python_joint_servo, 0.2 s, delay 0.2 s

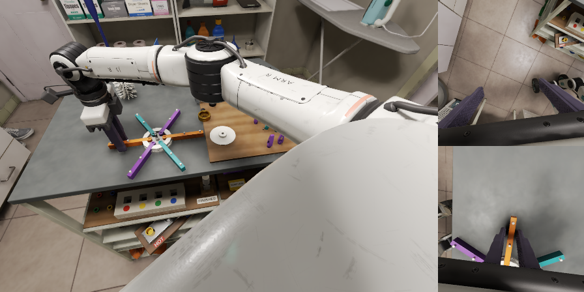R joints 84 5 -89 41 -94 86 157, 614 -93 13, 0 0 -100, 85 -53 0, 25. L joints -10 114 16 95 114 -93 11, 388 483 222, 0 0 -100, 0 -100 0, 128. Torso joints 384. Base. Head -42 50. Camera 127 -52 469, 47 -43 -77, -67 -74 0
right.servo_j([1.467, 0.091, -1.561, 0.708, -1.638, 1.493, 2.744])
right.gripper.move(0.025)
left.servo_j([-0.167, 1.995, 0.277, 1.652, 1.996, -1.624, 0.188])
left.gripper.move(0.128)
torso.move(0.384)
base.move(0.000, 0.000, 0.000)
head.move(-0.737, 0.878)

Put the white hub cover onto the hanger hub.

right.servo_j([1.483, 0.099, -1.556, 0.723, -1.633, 1.508, 2.752])
left.servo_j([-0.166, 1.995, 0.277, 1.652, 1.996, -1.625, 0.188])
head.move(-0.735, 0.878)
